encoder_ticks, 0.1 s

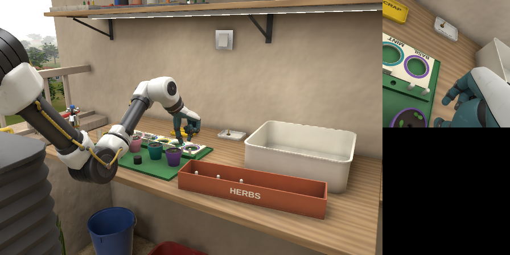R joints 27 9 97 -3 -89 18, 552 -314 102, 0 0 -100, 94 -34 0, 11, tips 15 28 124, 15 65 126, 7 43 74, -9 40 65, -22 39 59. Torso joints 402. Base. Camera -349 -776 479, 85 41 -31, 43 -90 -1
2355,2149,3154,2013,1039,2249,11,15,28,124,15,65,126,7,43,74,-9,40,65,-22,39,59,402,0,0,2048

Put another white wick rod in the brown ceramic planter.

2415,2093,3038,1984,1107,2203,11,15,28,124,15,65,125,7,43,74,-10,41,65,-22,39,59,402,0,0,2048
